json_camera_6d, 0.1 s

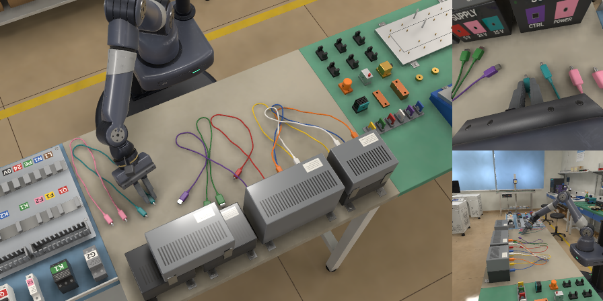R -222 134 1614, 39 81 44, -77 55 -32, 13. Base. Camera 1503, 2 -48 -88
{"arm": {"position": [-0.222, 0.134, 1.614], "rotation": [0.496, 0.214, -0.841, -0.774, 0.549, -0.317], "gripper": 0.013}, "base": [0.000, 0.000, 0.000]}

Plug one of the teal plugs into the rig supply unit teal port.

{"arm": {"position": [-0.219, 0.124, 1.597], "rotation": [0.494, 0.217, -0.842, -0.776, 0.546, -0.315], "gripper": 0.000}, "base": [0.000, 0.000, 0.000]}
